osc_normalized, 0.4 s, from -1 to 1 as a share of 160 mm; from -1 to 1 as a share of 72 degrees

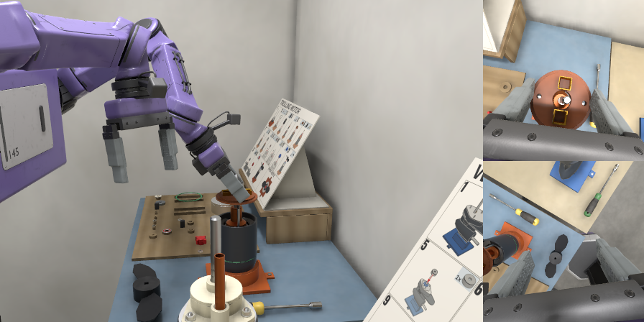R 413 -146 335, 13 -11 -98, -63 -77 0, 94. L 564 62 231, 58 10 -81, 18 -98 0, 84. Base. Camera 598 -827 535, -3 97 -26, 100 3 0

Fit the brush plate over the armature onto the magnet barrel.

[0.000, 0.000, 0.000, 0.000, 0.000, 0.000, -1.00, 0.001, -0.001, -0.182, 0.000, 0.000, 0.000, -0.57, 0.000, 0.000, 0.000]
